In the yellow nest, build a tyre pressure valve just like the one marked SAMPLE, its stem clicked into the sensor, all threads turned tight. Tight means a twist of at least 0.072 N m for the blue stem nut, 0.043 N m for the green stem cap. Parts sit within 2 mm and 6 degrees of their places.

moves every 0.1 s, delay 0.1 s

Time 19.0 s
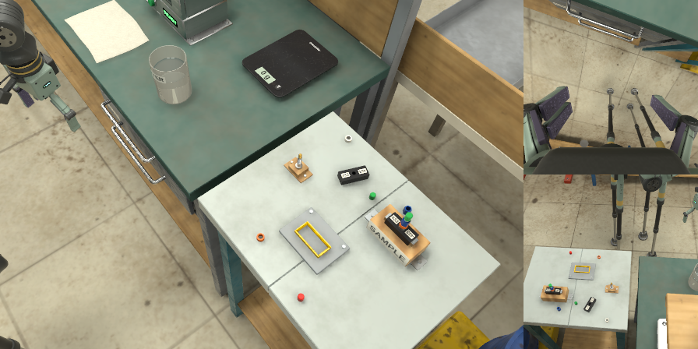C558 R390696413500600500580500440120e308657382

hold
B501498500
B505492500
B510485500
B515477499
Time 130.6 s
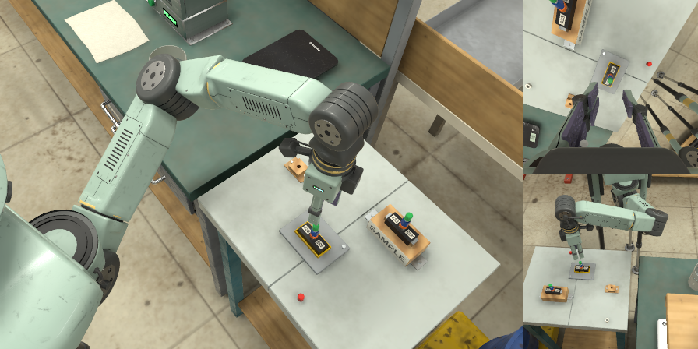C558 R527674346500600500449500414040e461652393

R500492500
hold
hold
hold
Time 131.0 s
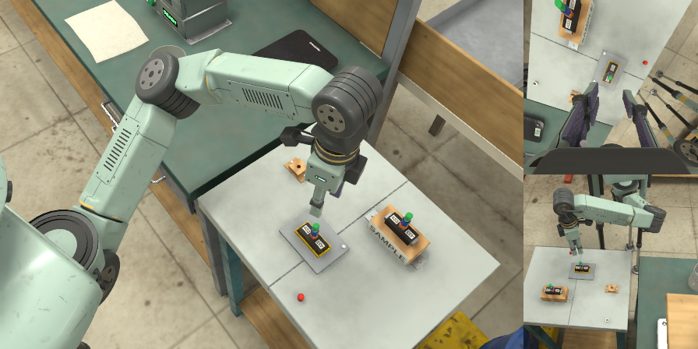C558 R527670346500600500449500414040e461651392

hold
hold
hold
hold
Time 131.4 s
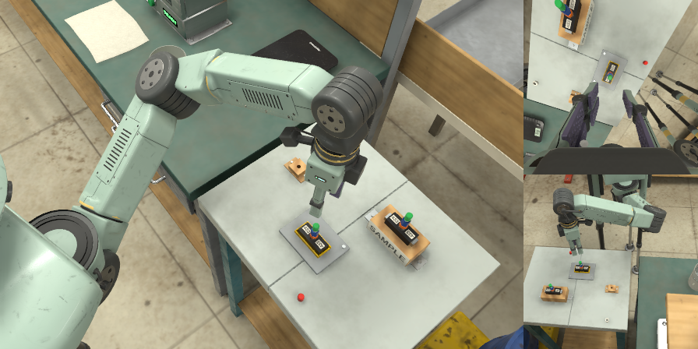C558 R527671346500600500449500414040e461651392

hold
hold
hold
hold
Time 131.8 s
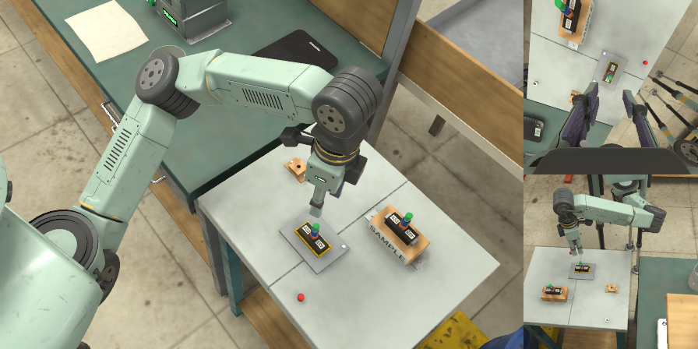C558 R527671346500600500449500414040e461651392

done
